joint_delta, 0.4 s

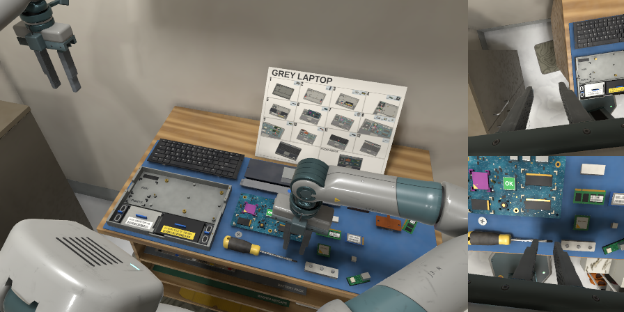R joints 111 62 -108 138 -84 82 90, 415 -291 894, 0 1 -100, -27 -96 -1, 30. L joints 122 34 -105 60 111 -106 15, 698 339 1154, 0 -1 -100, -19 -98 1, 52. Torso joints 607. Base. Camera -56 -180 1696, 69 6 -72, 8 -100 0

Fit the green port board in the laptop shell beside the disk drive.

R511694495477476571656500 L500499500499500500499500 B500500500
